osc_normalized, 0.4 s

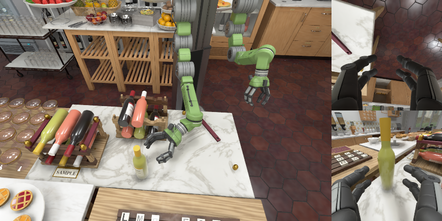R 603 -564 130, 28 -93 -24, -96 -28 0, 77, tips 18 -47 146, 18 46 146, -18 46 146, -18 -47 146. L 533 58 164, 38 -11 -92, 22 98 -3, 44, tips 18 30 146, 18 -30 146, -18 -30 147, -18 31 147. Base. Camera 979 -653 809, -64 25 -73, 36 93 0

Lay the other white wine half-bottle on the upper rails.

[0.026, -0.079, -0.019, 0.000, 0.000, 0.000, -0.23, 0.000, 0.000, 0.000, 0.000, 0.000, 0.000, 0.000, 0.000, 0.000, 0.000, 0.000, 0.000, 0.000, 0.000, 0.000, 0.000, 0.000, 0.000, 0.31, 0.000, 0.000, 0.000, 0.000, 0.000, 0.000, 0.000, 0.000, 0.000, 0.000, 0.000, 0.000, 0.000, 0.000, 0.000]
